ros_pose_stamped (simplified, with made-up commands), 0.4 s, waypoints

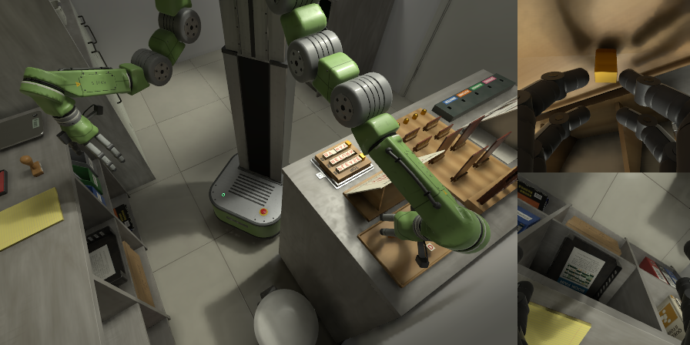R 503 -250 120, 0 0 -100, 0 100 0, 126, tips 18 -74 147, 18 74 147, -18 74 147, -18 -74 147. L 304 625 49, -42 -18 -89, 41 -91 0, 23, tips 19 20 146, 18 -20 146, -18 -20 147, -18 19 146. Base. Camera 750 458 736, -52 -30 -80, -45 89 -4
right_pose: {position: {x: 0.5031, y: -0.2504, z: 0.1196}, orientation: {x: 0.000, y: -1.000, z: 0.000, w: 0.001}}
right_gripper: {position: 0.1261}
right_thumb: {thumb_x: 0.0184, thumb_y: -0.0738, thumb_z: 0.1467}
right_index: {index_x: 0.0184, index_y: 0.0737, index_z: 0.1467}
right_middle: {middle_x: -0.0184, middle_y: 0.0737, middle_z: 0.1467}
right_ring: {ring_x: -0.0184, ring_y: -0.0737, ring_z: 0.1467}
left_pose: {position: {x: 0.3042, y: 0.6252, z: 0.0488}, orientation: {x: 0.951, y: 0.201, z: -0.230, w: 0.048}}
left_gripper: {position: 0.0234}
left_thumb: {thumb_x: 0.0187, thumb_y: 0.0195, thumb_z: 0.1462}
left_index: {index_x: 0.0184, index_y: -0.0199, index_z: 0.1462}
left_middle: {middle_x: -0.0184, middle_y: -0.0196, middle_z: 0.1465}
left_ring: {ring_x: -0.0184, ring_y: 0.0195, ring_z: 0.1463}
base: {forward: 0.0000, left: 0.0000, turn_left: 0.000}

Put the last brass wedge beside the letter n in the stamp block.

right_pose: {position: {x: 0.5032, y: -0.2506, z: 0.1195}, orientation: {x: 0.000, y: -1.000, z: 0.000, w: 0.000}}
left_pose: {position: {x: 0.3054, y: 0.6254, z: 0.0456}, orientation: {x: 0.951, y: 0.201, z: -0.229, w: 0.048}}
left_gripper: {position: 0.0155}
left_thumb: {thumb_x: 0.0187, thumb_y: 0.0155, thumb_z: 0.1462}
left_index: {index_x: 0.0184, index_y: -0.0159, index_z: 0.1462}
left_middle: {middle_x: -0.0184, middle_y: -0.0146, middle_z: 0.1465}
left_ring: {ring_x: -0.0184, ring_y: 0.0155, ring_z: 0.1463}
base: {forward: 0.0001, left: 0.0000, turn_left: 0.000}
